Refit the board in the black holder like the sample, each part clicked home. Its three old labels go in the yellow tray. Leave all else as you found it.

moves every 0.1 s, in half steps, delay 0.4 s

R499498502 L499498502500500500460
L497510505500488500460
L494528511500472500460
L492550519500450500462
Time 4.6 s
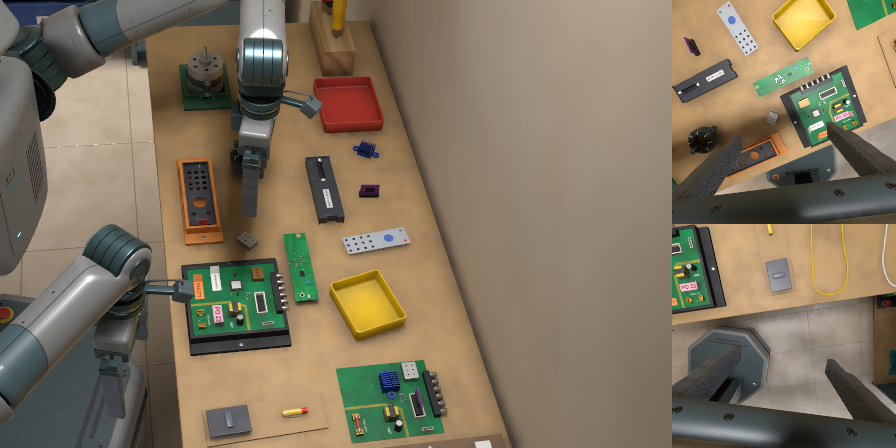C546 R455811463500600500491500400128e403758397 L496802557500600500491500400127e482747640

L490566527500434500500
L489576528498422499500e498518533
L489578528500418500500e497516530
L489576526500414500500e498514526
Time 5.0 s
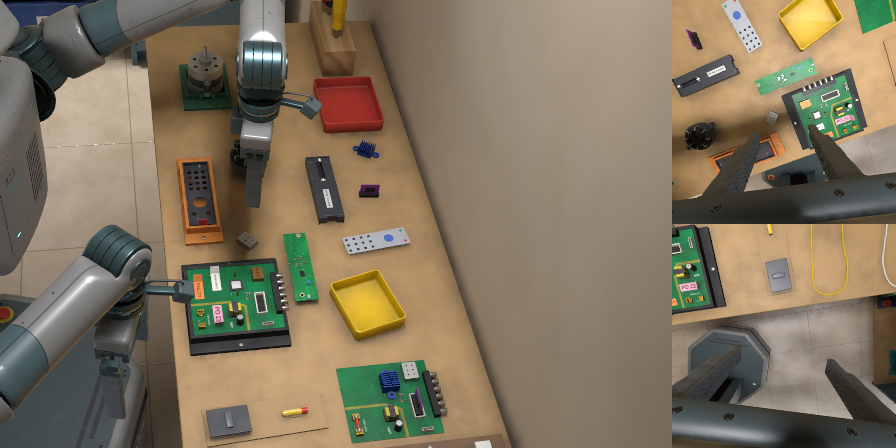C546 R455811463500600500491500400128e403758397 L495805558500600500504500400050e483748642

L490572524500414500500e499512520
L490572522500424500500
L491574520498440499500
L492576519500460500500
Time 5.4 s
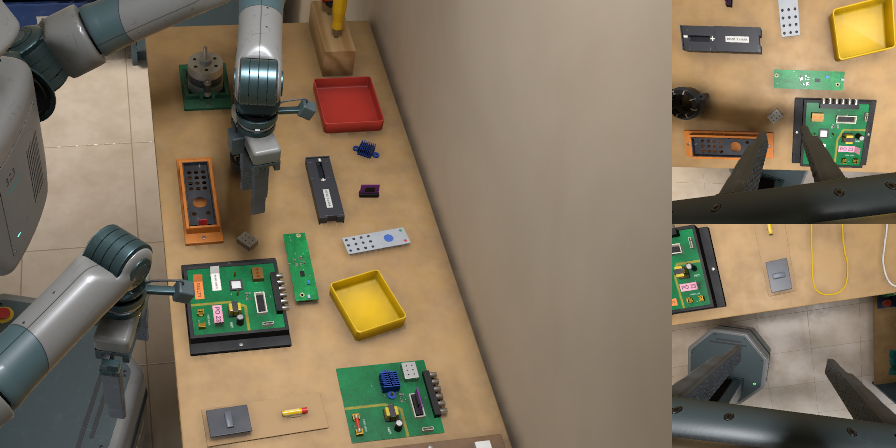C546 R455811463500600500491500400128e403759397 L494820563500600500553500415050e482750646

L494576515
L495560509500492500500
L497534505
hold
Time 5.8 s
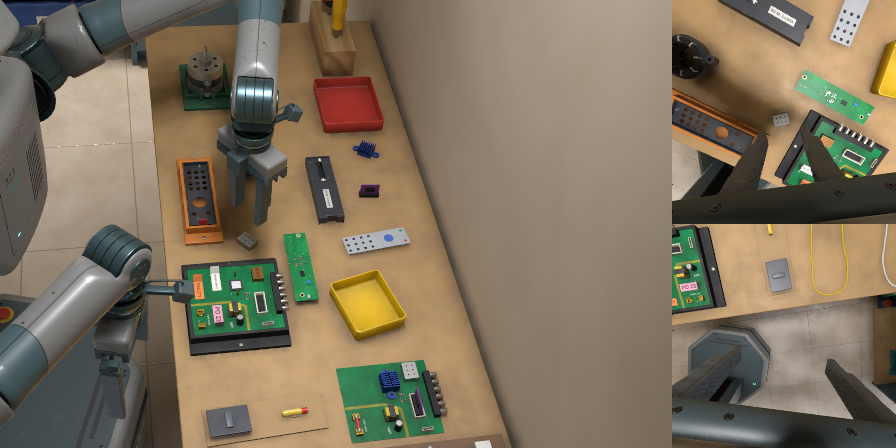C546 R455811463500600500491500400128e403758397 L493831566500600500577500436050e483754649

hold
hold
hold
hold
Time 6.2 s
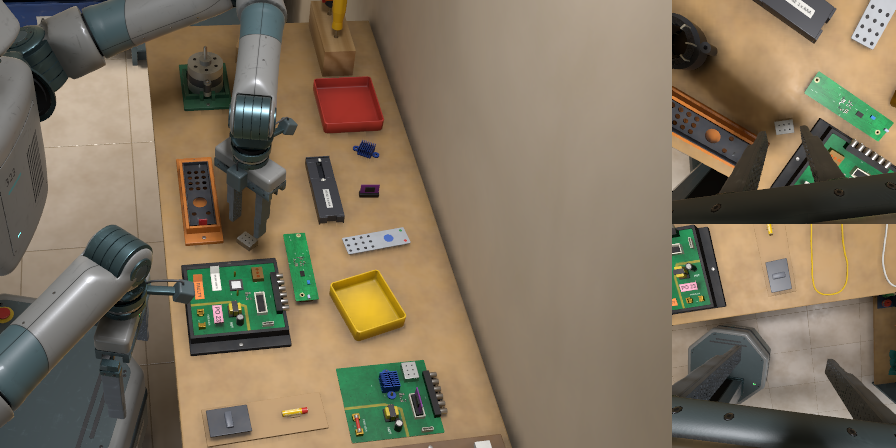C546 R455811463500600500491500400128e403758397 L492839567500600500579500439050e484758650

L498498504
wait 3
L496500503
L497514501
L499530502
L499542502
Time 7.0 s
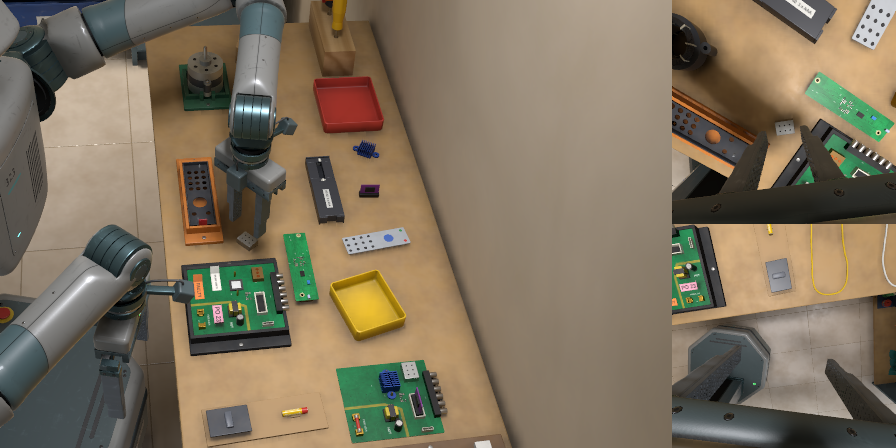C546 R455811463500600500491500400128e403758397 L492839567500600500579500439050e484758650

L499544502e509522496
L499540502
L497534501
R496498503 L497522501
hold
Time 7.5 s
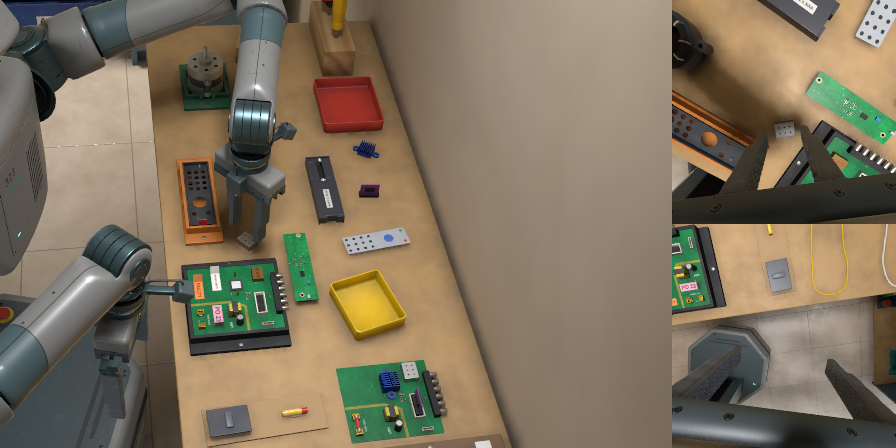C546 R455811463500600500491500400128e403758397 L492845567500600500579500439050e485761650

L499502502
hold
L499498502498500499460
L499498502498500499460
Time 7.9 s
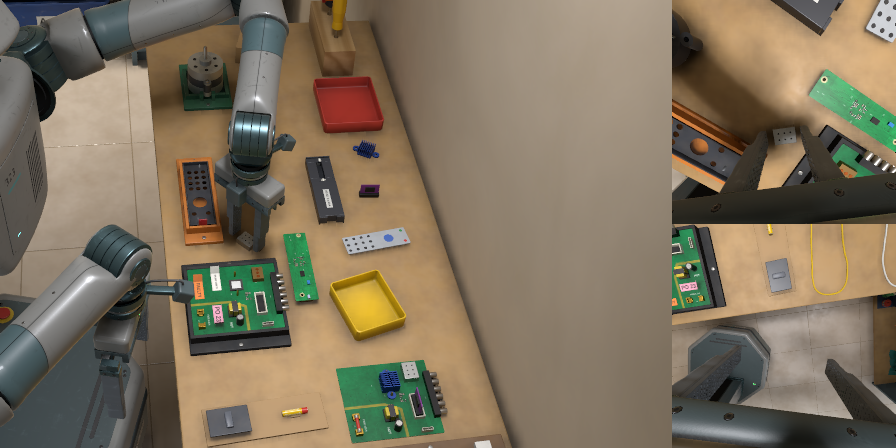C546 R455811463500600500491500400128e403758397 L492849567500600500579500439050e486763649

L499498502500500500460
L499498502500500500490
L497498501500500500490
L497498501500500500490
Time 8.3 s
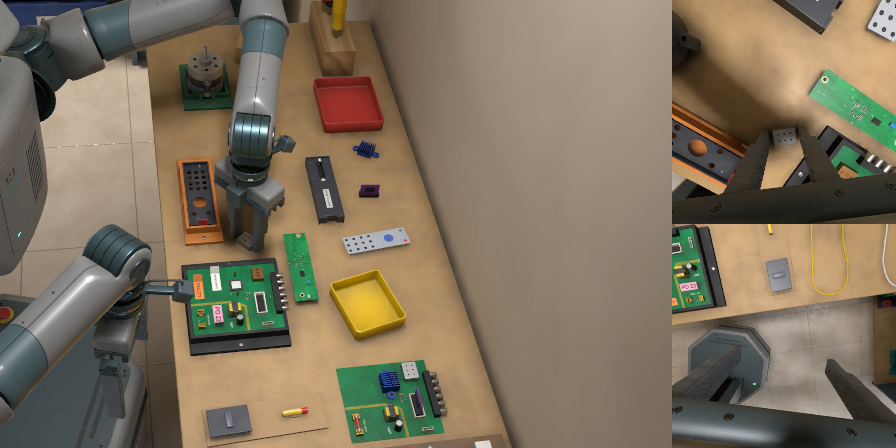C546 R455811463500600500491500400128e403758397 L492849567500600500579500439032e486763650

hold
hold
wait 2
L499478502500504500500
L500456500500512500500
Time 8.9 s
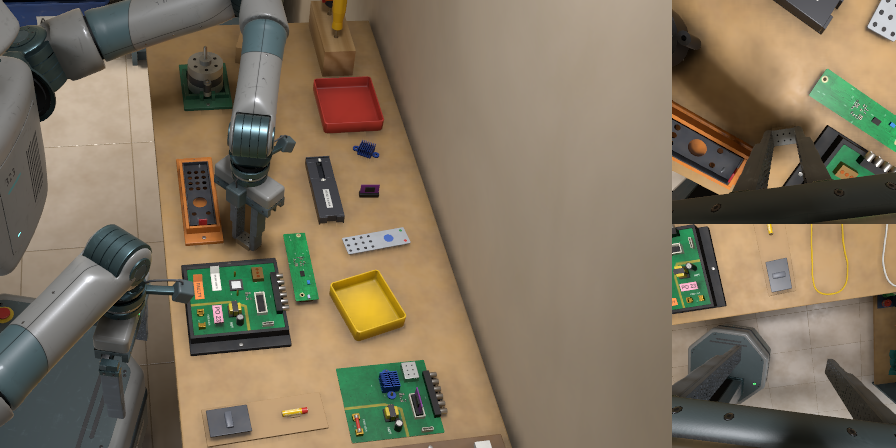C546 R455811463500600500491500400128e403758397 L492849567500600500579500439032e486763649

L500430496500528500500
L503416486500546500500
L508414464500560500500e499464468
L515422442500566500500
L519450417500568500500
L525478402498566499500
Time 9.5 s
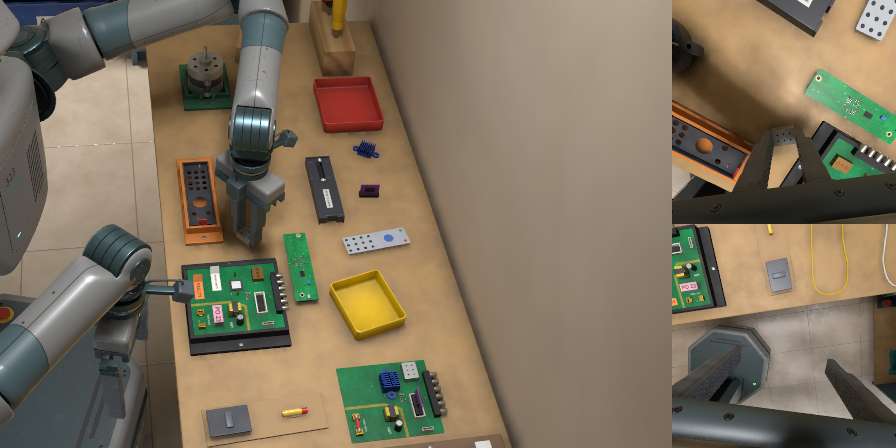C546 R455811463500600500491500400128e403758397 L492842566500600500573500431032e485759649

L522514408498556499500
L518538424498542499500
L510552451498526499500
L505554473e512530468
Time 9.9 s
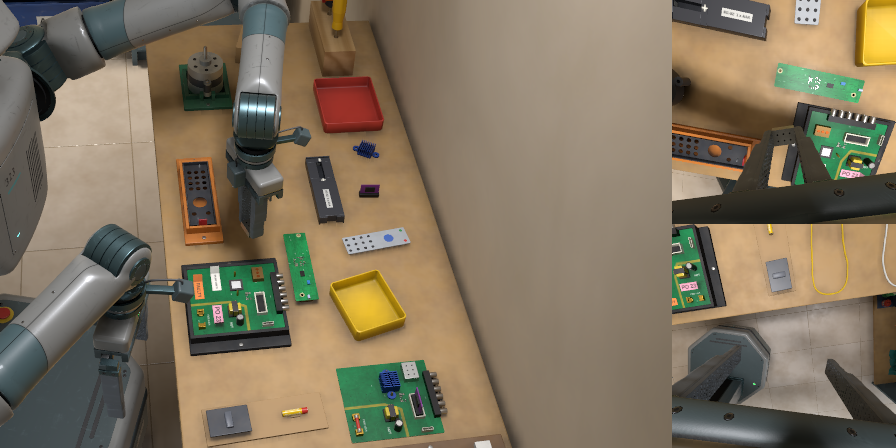C546 R455811463500600500491500400128e403758397 L495830556500600500543500410032e487756638

L501538489e507518483
Le504510493
hold
hold
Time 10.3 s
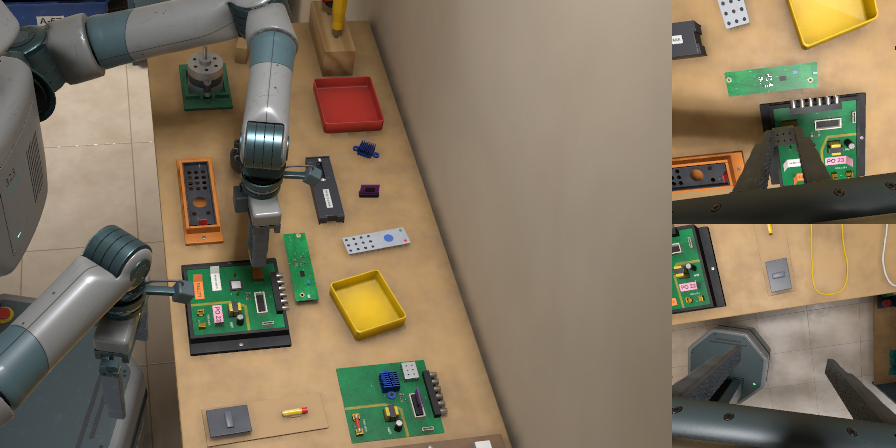C546 R455811463500600500491500400128e403758397 L498836544499600500521500402032e491762628

L499500502
hold
L502500501503500506500
L504498500511500517500
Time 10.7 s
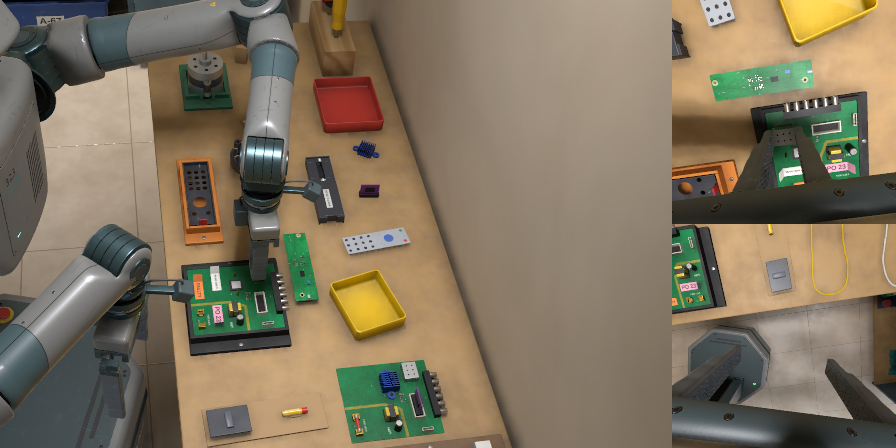C546 R455811463500600500491500400128e403758397 L498840543500600500520500402032e491763627

L505500498513500523500
L504502497511500522500
L499504502
L492502507
L489502508499500497500
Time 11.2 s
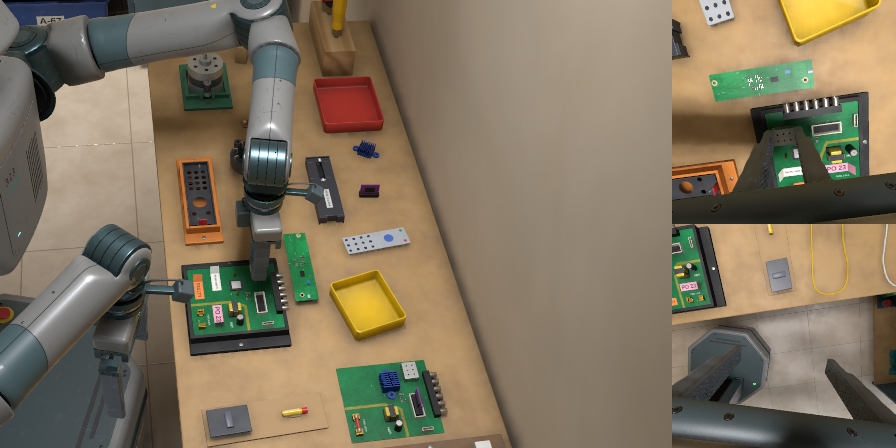C546 R455811463500600500491500400128e403758397 L499840542492600504519505402032e492765624

L490504506493500487500
L495508504490500481500
L498512504489500478500
L499512502492500485500
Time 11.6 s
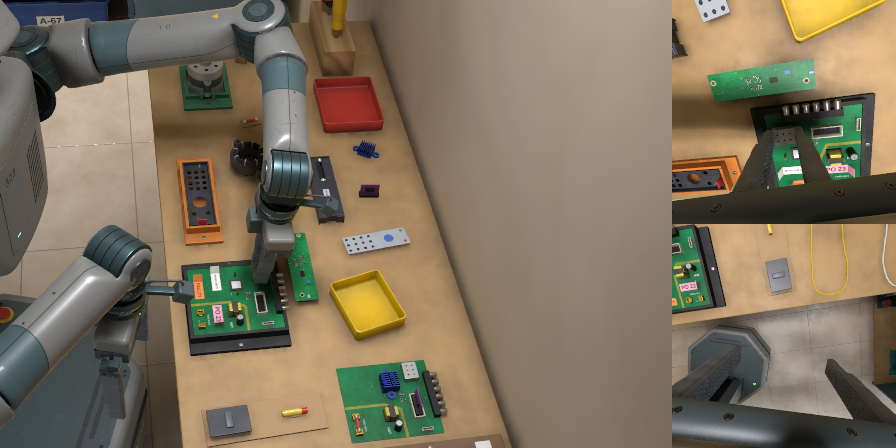C546 R455811463500600500491500400128e403758397 L499841543487599506519509402032e492766622

hold
hold
hold
hold
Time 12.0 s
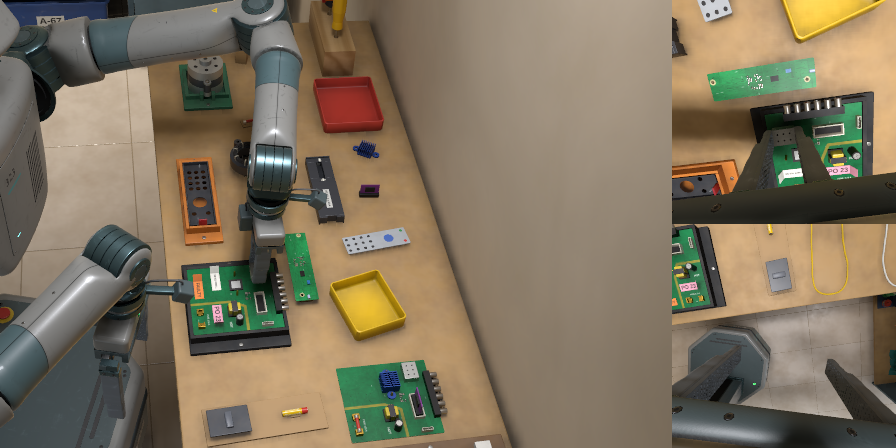C546 R455811463500600500491500400128e403758397 L499843543498600501520501402032e492765626

L499510502
L499516502
L499522502
L499528502
L499534502
L499536502500500500500
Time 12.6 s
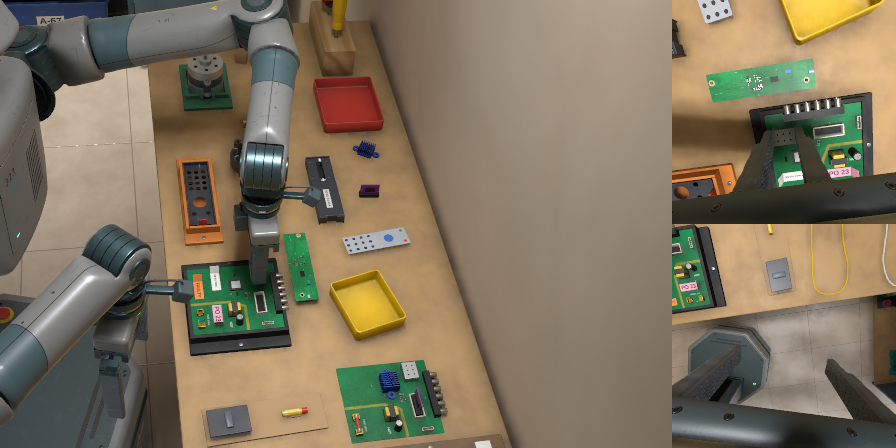C546 R455811463500600500491500400128e403758397 L499843543500600500520500402032e492765627

L499538502
L498536504
L498522504
L498508504
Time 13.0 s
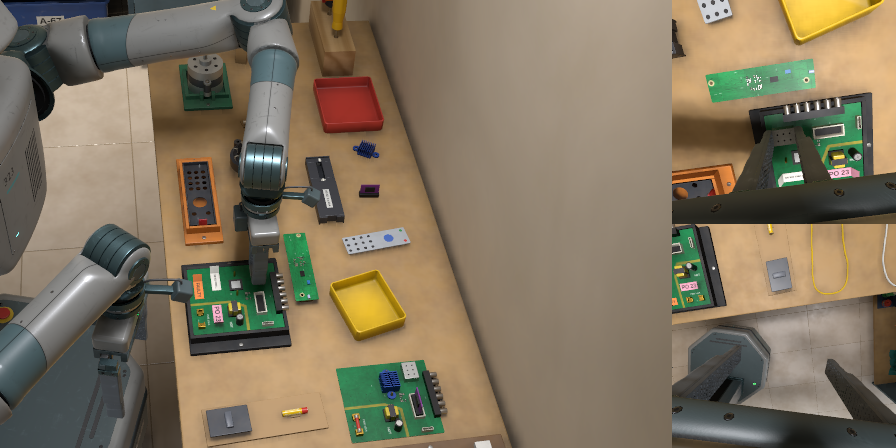C546 R455811463500600500491500400128e403758397 L499843543500600500520500402032e492765627

L498504504
hold
hold
hold
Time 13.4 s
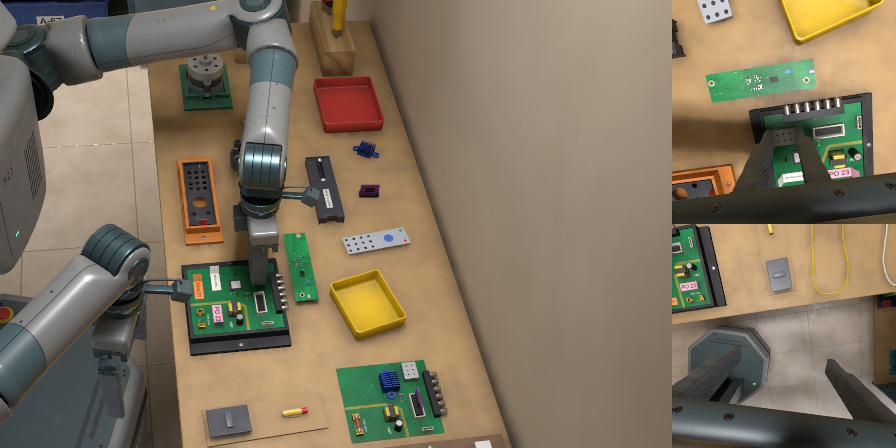C546 R455811463500600500491500400128e403758397 L499843543501600500520500402032e492765627

L499504502
hold
L499498502500500500500
R499498502
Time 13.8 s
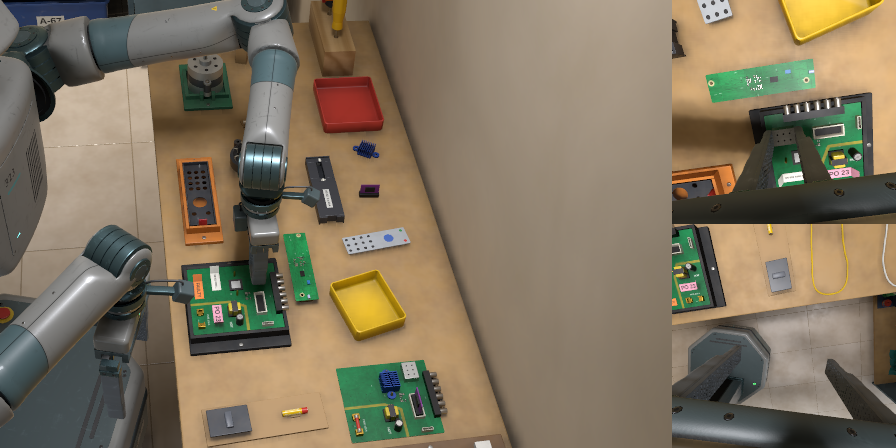C546 R455811463500600500491500400128e403758397 L499843543500600500520500402032e492765627

hold
hold
L499498502500500500510
L499498502500500500509
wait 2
L498490504
L500470504
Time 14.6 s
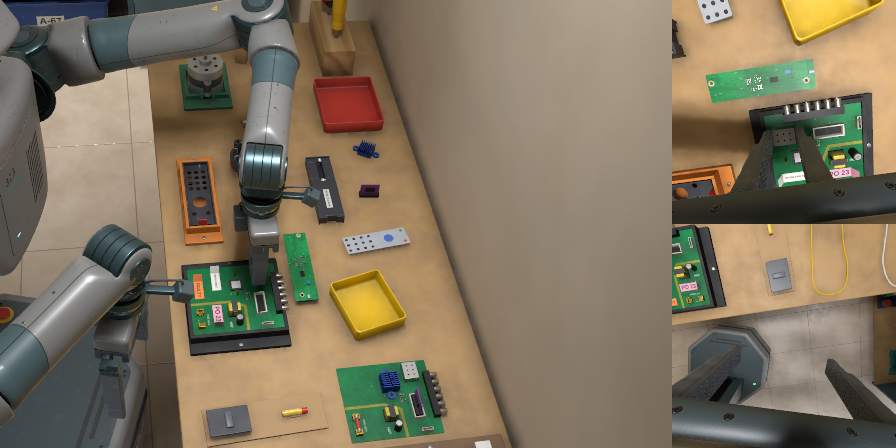C546 R455811463500600500491500400128e403758397 L499843543500600500520500402042e492765627

L509448516
L528434540500502500500
L553436567
L570454590500504500500
L583472603500504500487
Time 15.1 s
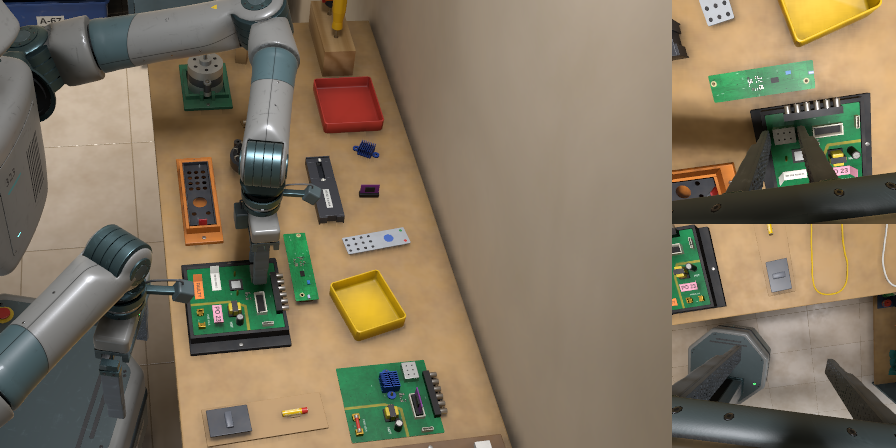C546 R455811463500600500491500400128e403758397 L499840543500600500520500402041e491763628

L588486608500504500500e485512576
L589494609500504500500e485516571
L588498611500504500500e485516562
L588500611501504498500e486518556
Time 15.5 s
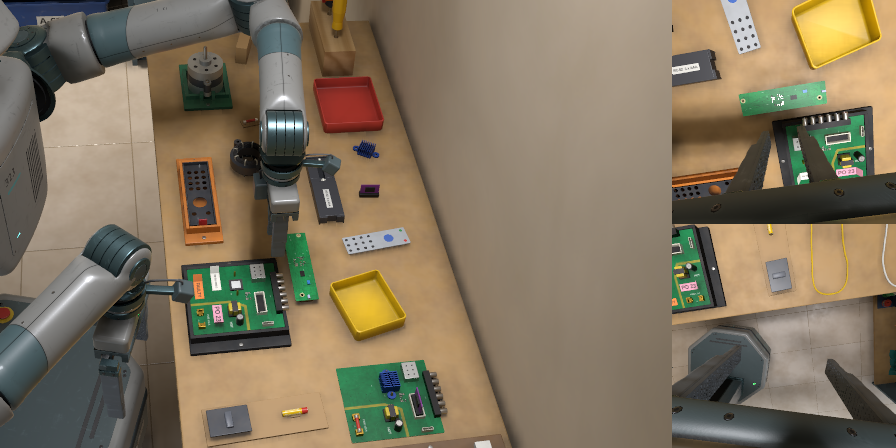C546 R455811463500600500491500400128e403758397 L512831558500600500517500402028e489762638

L588500611501504498500e488518548
L588500611501504498500e490518540
L588500611e491518534
L587506610501504498500e495522527
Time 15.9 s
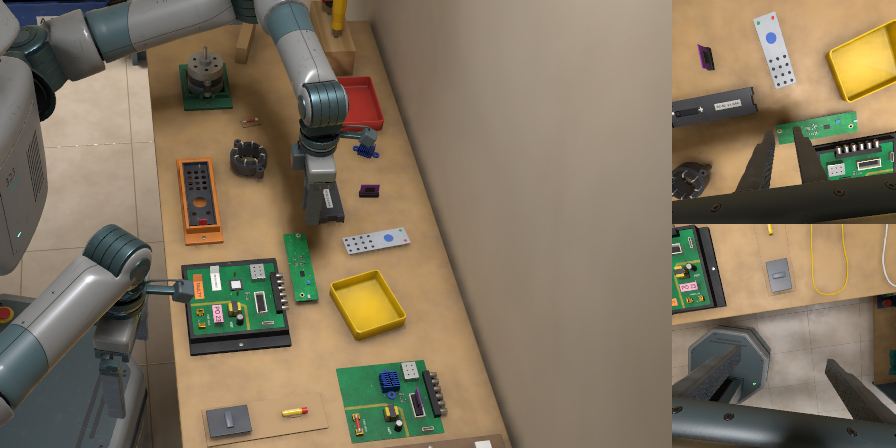C546 R455811463500600500491500400128e403759397 L525831573500600500515500401028e486764650

L583514603501504498500e497522519
L572526590
L553540567
L532544542
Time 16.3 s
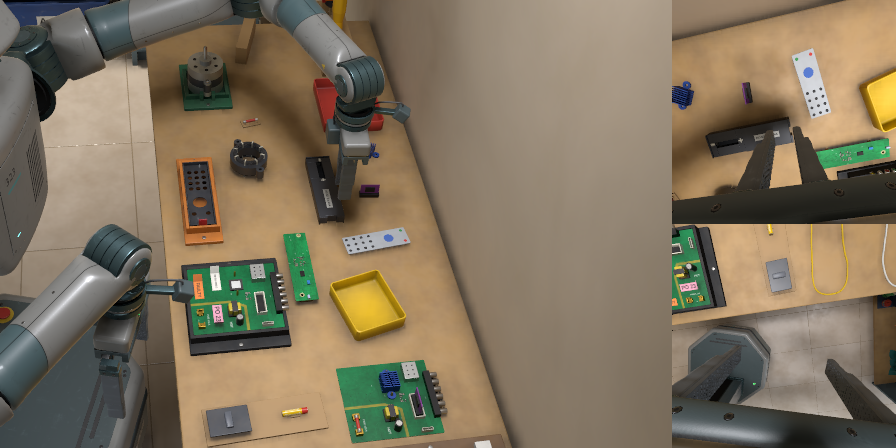C546 R455811463500600500491500400128e403758397 L542831594500600500513500401028e484767656

L516530522
L506514510
hold
hold
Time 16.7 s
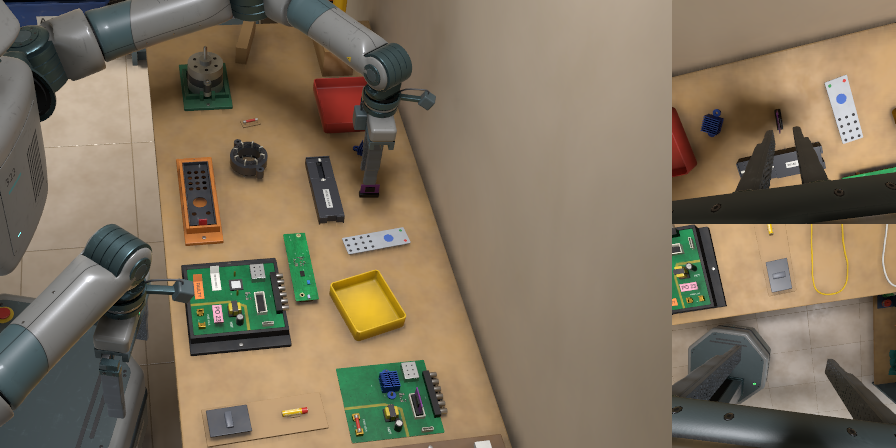C546 R455811463500600500491500400128e403759397 L550838604500600500512500401028e484771658

hold
L498516499500502500500
L498532499
L498544499
L497542501
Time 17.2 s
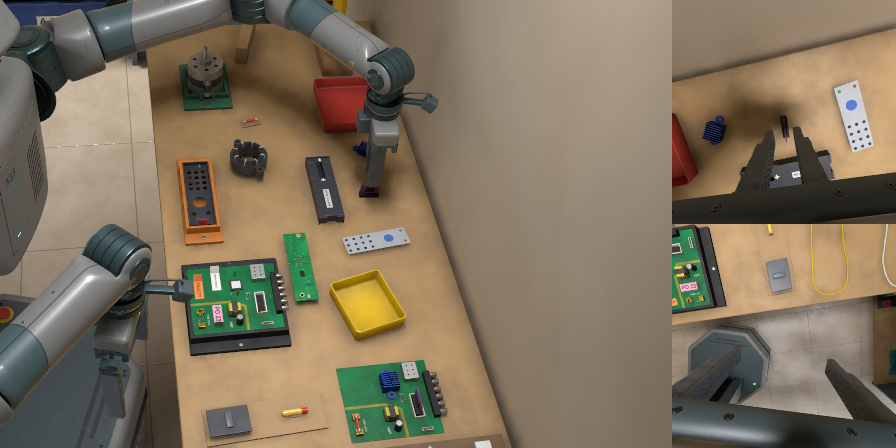C546 R455811463500600500491500400128e403758397 L551839605500600500512500401028e484772659

L497530501
hold
hold
hold
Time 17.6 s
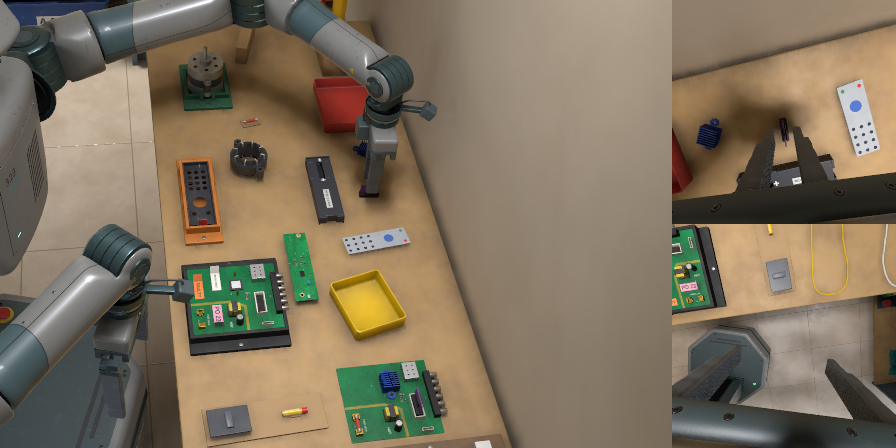C546 R455811463500600500491500400128e403758397 L551846605500600500511500401028e485776659

L499498502500500500472
hold
hold
hold
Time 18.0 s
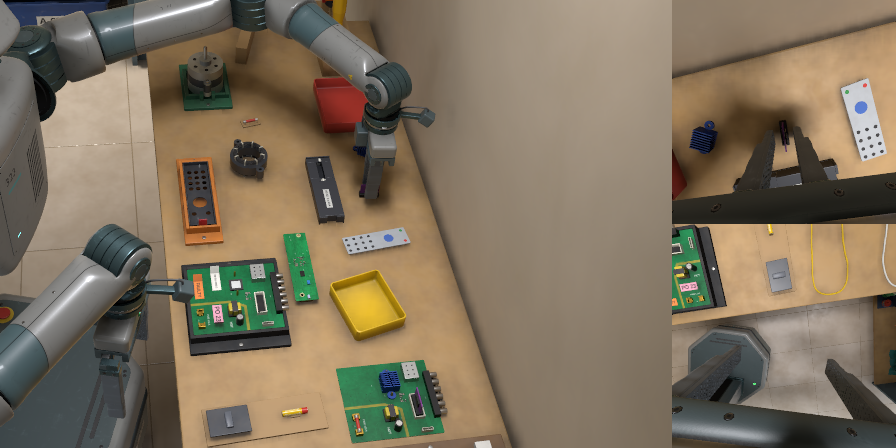C546 R455811463500600500491500400128e403758397 L551847605500600500511500401028e485777659

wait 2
L497474501500504500500
L495450497501512498500
L488418484502528496500
L477404467503544495500
L461410441504558493500
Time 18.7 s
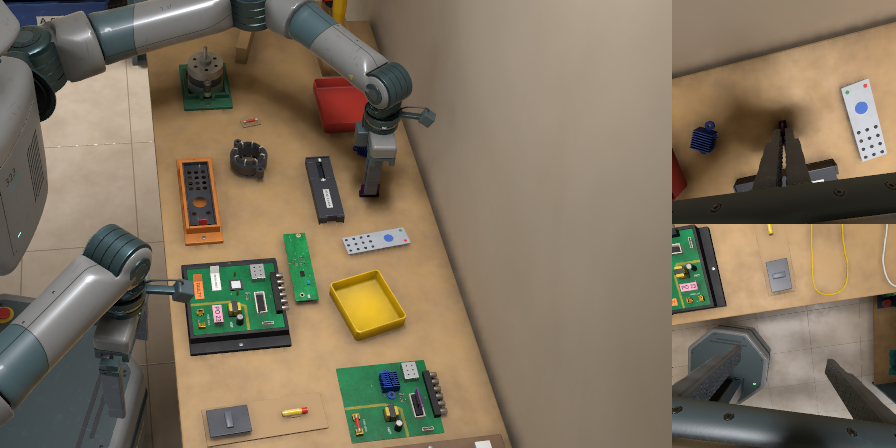C546 R455811463500600500491500400128e403758397 L551847605500600500511500401006e485776659

L446430419506564492500e501456473
L435456400506564492500e504464466
L429478392506560492500
L426490388506556494500
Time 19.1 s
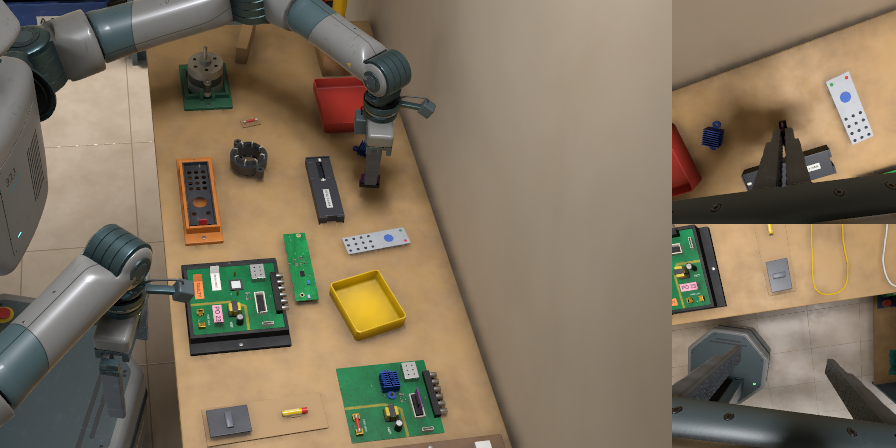C546 R455811463500600500491500400128e403758397 L549834601502600501494501400006e484769658

L424496387503554495500
L425498385503554495500
L425498385503554495500
L423498384504554493500e516484427
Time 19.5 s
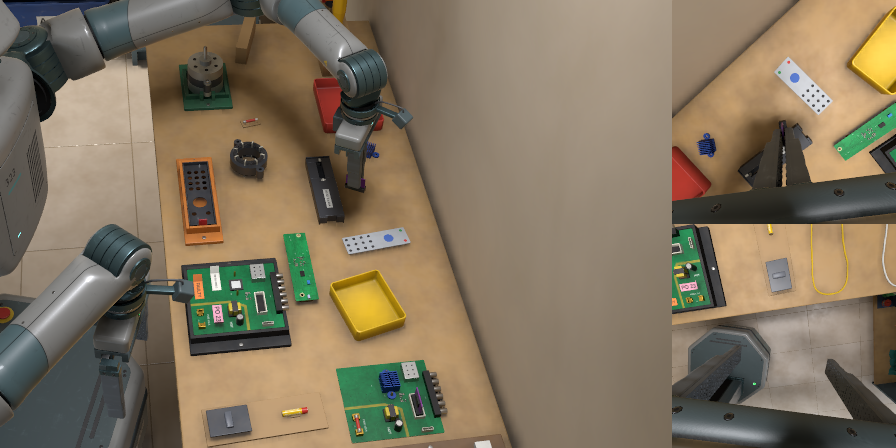C546 R455811463500600500491500400128e403759397 L537827583509600503456507411006e485764652

L425498385504552493500
L425498385504552493500
L425500385505552496500
L423502384505556496500
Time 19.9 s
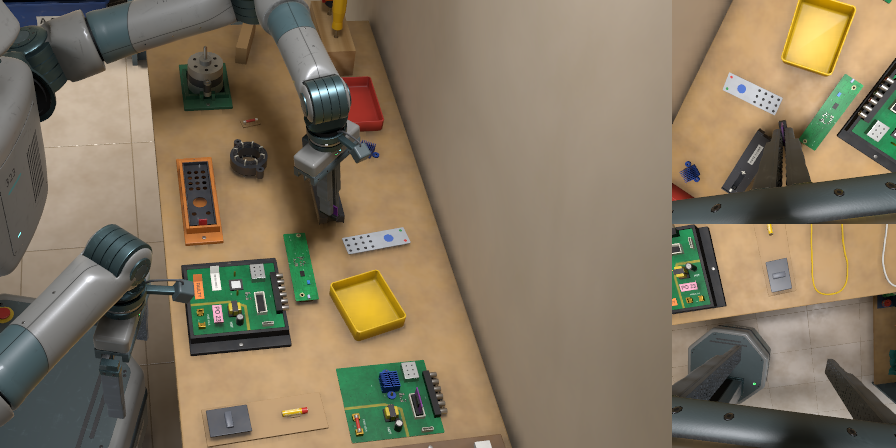C546 R455811463500600500491500400128e403758397 L527827566513599503434510426006e488762642

L424506387504556493500
L430520397504552493500
L441532412503544495500
L457548436502530496500
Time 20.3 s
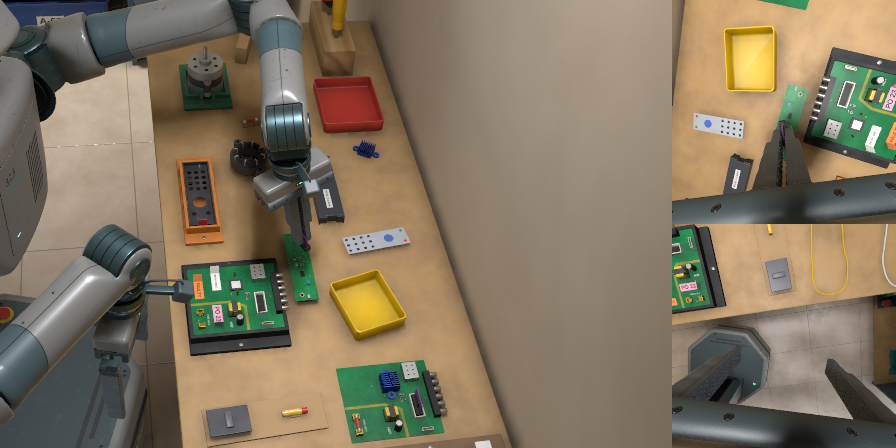C546 R455811463500600500491500400128e403758397 L513827544517599501413516453006e490760628

L472552460
L484540483
L492520494
L496506500
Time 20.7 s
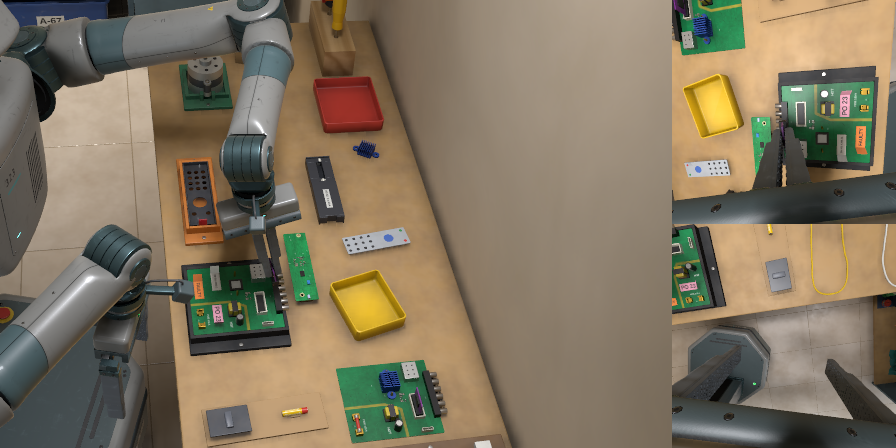C546 R455811463500600500491500400128e403758398 L503831529520598499405519476006e491762614

hold
hold
L498502504e500498500
L498504504
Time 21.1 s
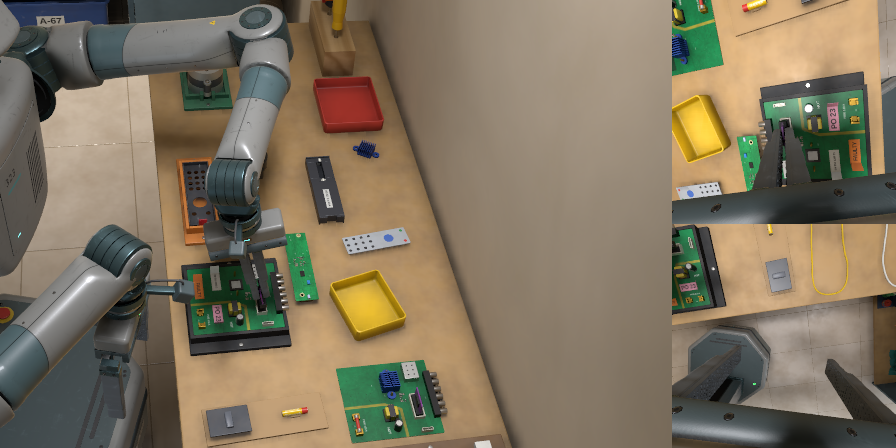C546 R455811463500600500491500400128e403758398 L501837526521598498404520480006e492765612

L498506504
L495508504
L492506507
L489504508499500502500
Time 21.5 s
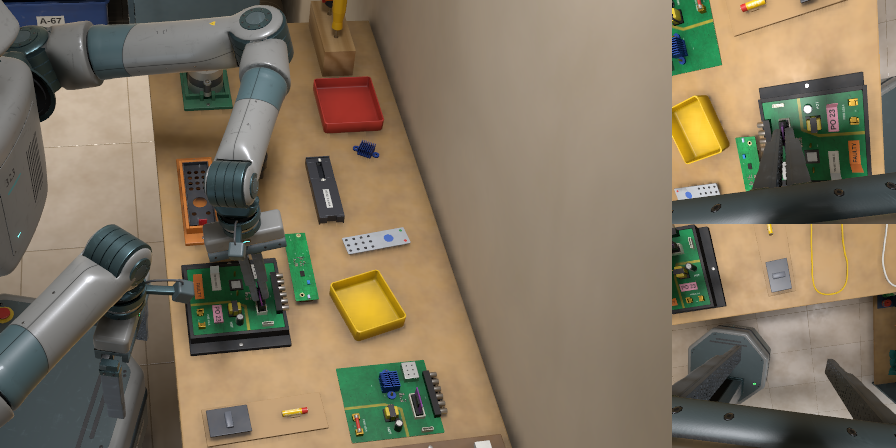C546 R455811463500600500491500400128e403758398 L501838526521598498404520480006e492764612

L492502507501500512500
L495504504501500523500
L499508502504500534500
L502510501504500534500
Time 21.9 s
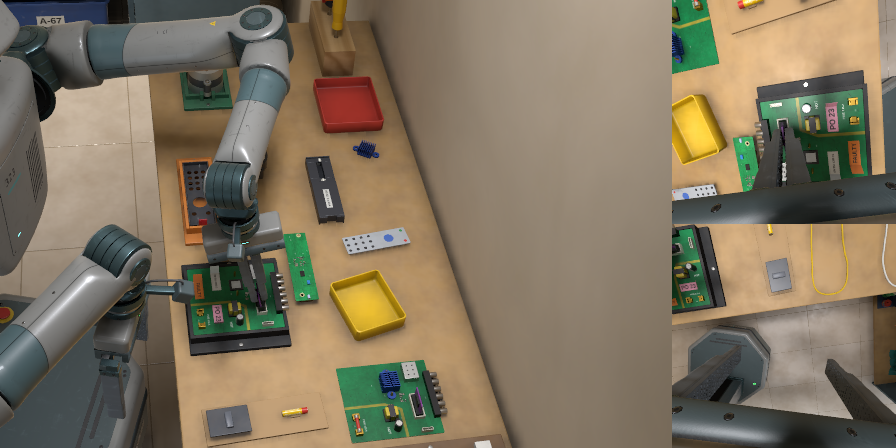C546 R455811463500600500491500400128e403758397 L500839526521598497404520480006e492765612

L500508500504500527500
hold
hold
L496502503
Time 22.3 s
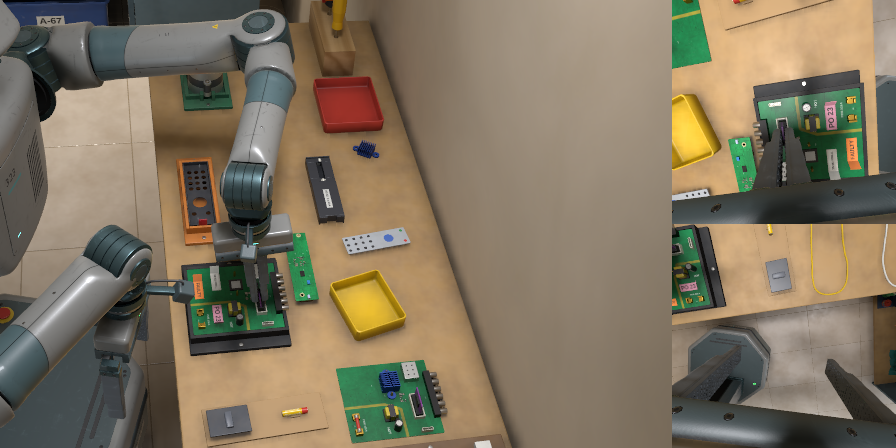C546 R455811463500600500491500400128e403758397 L501840526506600499402506480006e493769612

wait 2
L496508503
L496514503
L497520501
L497528501
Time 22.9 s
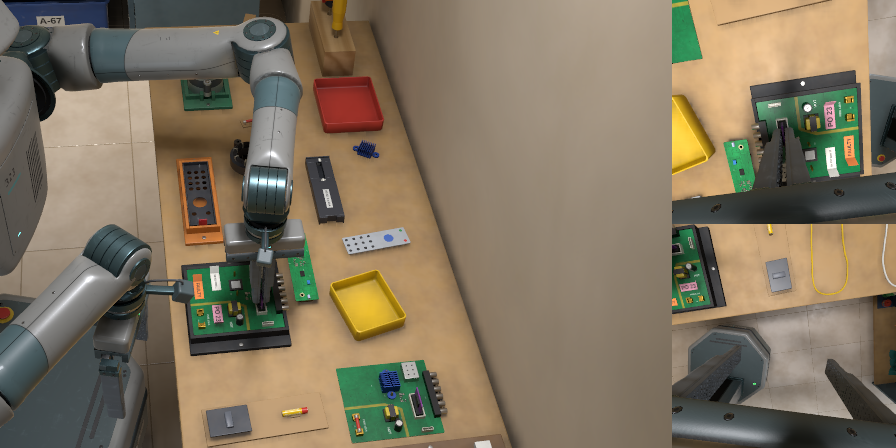C546 R455811463500600500491500400128e403758397 L501840526500600500402500480006e493771611

L496534503
L496538503
L496540503
L496536503
L496522503
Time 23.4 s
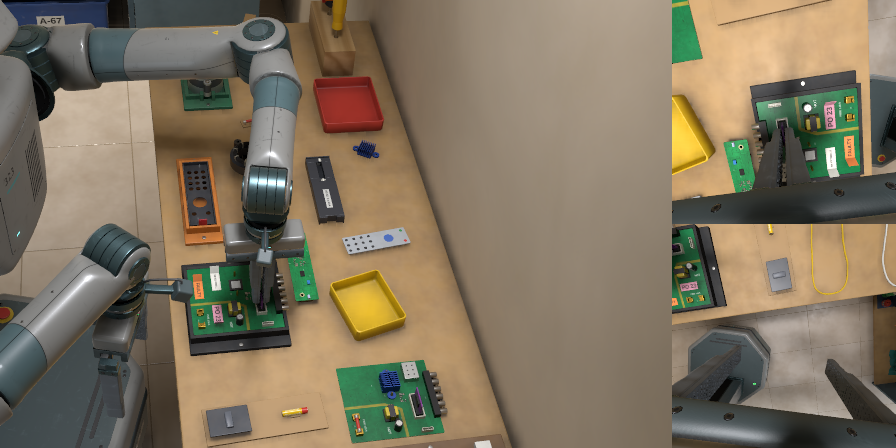C546 R455811463500600500491500400128e403758397 L501840526501600499402501480006e493771611

L496508503
L496504503
hold
hold
hold
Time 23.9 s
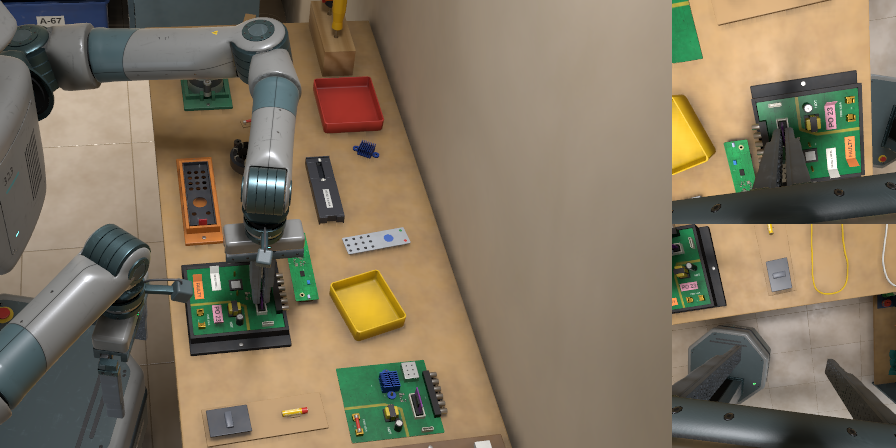C546 R455811463500600500491500400128e403758398 L501840526500600500402500480006e493771611

hold
L499498502500500500500
hold
hold
